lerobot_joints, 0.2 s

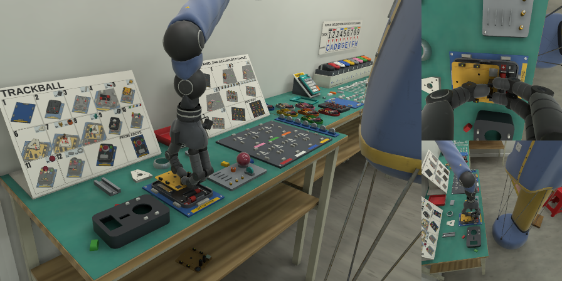R joints 93 13 -115 117 -69 -12 30, 566 41 41, 6 -3 -100, -95 31 -6, 3, tips 0 -15 158, 15 11 160, -15 11 159. Torso joints 745. Camera 165 733 483, 40 -83 -38, -90 -44 3
{"j1.pos": 92.7, "j2.pos": 12.9, "j3.pos": -115.3, "j4.pos": 116.9, "j5.pos": -69.2, "j6.pos": -11.5, "j7.pos": 30.4, "grip.pos": 2, "thumb_x.pos": 0.0, "thumb_y.pos": -15.2, "thumb_z.pos": 158.1, "index_x.pos": 15.2, "index_y.pos": 10.7, "index_z.pos": 159.6, "middle_x.pos": -15.2, "middle_y.pos": 10.6, "middle_z.pos": 159.3, "t1.pos": 744.5}

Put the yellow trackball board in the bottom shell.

{"j1.pos": 92.7, "j2.pos": 12.7, "j3.pos": -115.4, "j4.pos": 116.8, "j5.pos": -69.2, "j6.pos": -11.7, "j7.pos": 30.3, "grip.pos": 0, "thumb_x.pos": 0.0, "thumb_y.pos": -9.4, "thumb_z.pos": 154.7, "index_x.pos": 15.2, "index_y.pos": 5.3, "index_z.pos": 157.0, "middle_x.pos": -15.2, "middle_y.pos": 6.3, "middle_z.pos": 157.3, "t1.pos": 744.5}
